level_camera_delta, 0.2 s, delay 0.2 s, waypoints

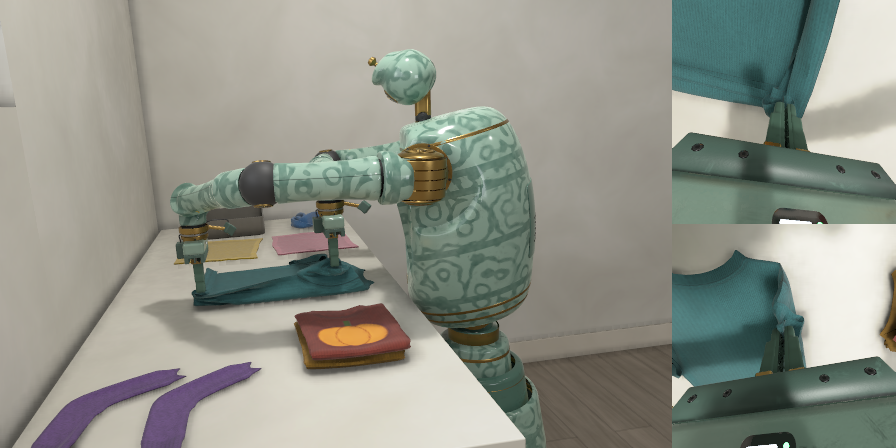R -29 395 1373, 0 100 1, 15 1 -99, 4. L -354 427 1325, 0 100 -1, 14 -1 -99, 2. Base. Camera 1282, -1 22 98, 100 6 0

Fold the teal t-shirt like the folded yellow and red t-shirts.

R498498509499500501502 L499499505501499500498 B500500500
